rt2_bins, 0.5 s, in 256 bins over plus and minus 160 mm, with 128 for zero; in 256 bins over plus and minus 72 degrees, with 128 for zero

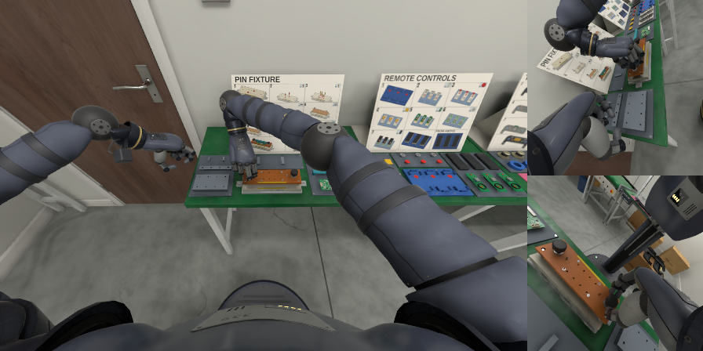R 509 49 878, 0 0 -100, -96 -27 0, 24, tips 15 26 124, 24 65 125, 6 65 126, -10 40 66, -22 39 60. L 493 262 925, 0 -1 -100, -58 81 -1, 11, tips 18 -28 106, 17 -66 108, 7 -43 74, -10 -40 66, -21 -39 59. Base. Head 0 52. Camera 125 1 1347, 62 0 -79, 0 -100 0

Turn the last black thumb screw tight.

0 128 128 128 128 128 128 243 129 134 127 127 124 127 128 123 126 128 129 127 129 129 126 128 128 128 128 128 128 224 128 128 128 128 128 128 128 128 128 128 128 128 128 128 128 128 128 128 128 128
